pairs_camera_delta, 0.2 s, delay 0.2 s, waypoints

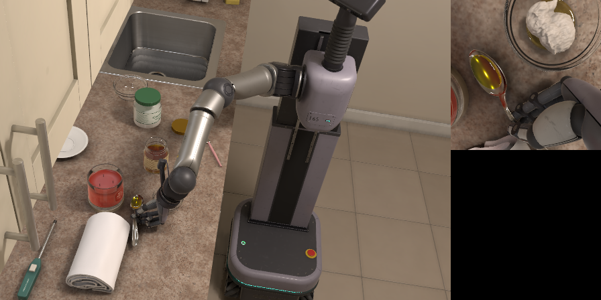R -244 186 1472, -93 33 14, 32 62 72, 0, tips 13 31 105, 20 43 106, 5 43 105, -9 34 55. Camera 1193, 12 -72 -68

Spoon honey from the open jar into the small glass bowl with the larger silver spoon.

position x=+1 y=-1 z=-1 rotation rx=+0.5 ry=-1.6 rz=+3.6 thumb thumb_x=+2 thumb_y=+14 thumb_z=-5 index index_x=-2 index_y=-7 index_z=-3 middle middle_x=-1 middle_y=-6 middle_z=-3 ring ring_x=+0 ring_y=+0 ring_z=-2
